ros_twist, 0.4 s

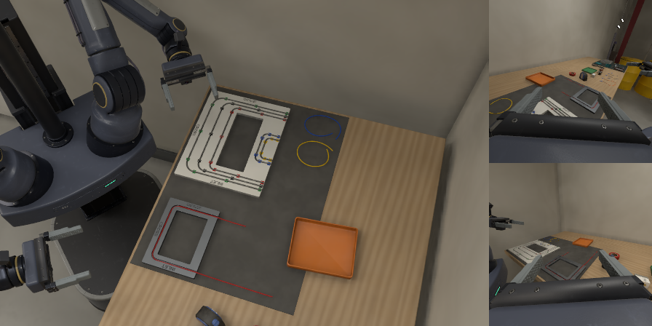R 415 -73 205, 23 97 -7, 97 -23 7, 110. L 187 356 215, 96 -24 -15, -24 -97 3, 110. Camera 1001 59 1316, -45 24 -86, 53 84 -4

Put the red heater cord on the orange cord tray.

right_twist: {linear: {x: 0.001, y: 0.000, z: -0.001}, angular: {x: 0.00, y: 0.00, z: 0.00}}
right_gripper: {position: 0.110}
left_twist: {linear: {x: 0.028, y: 0.004, z: -0.001}, angular: {x: 0.02, y: 0.17, z: 0.00}}
left_gripper: {position: 0.098}
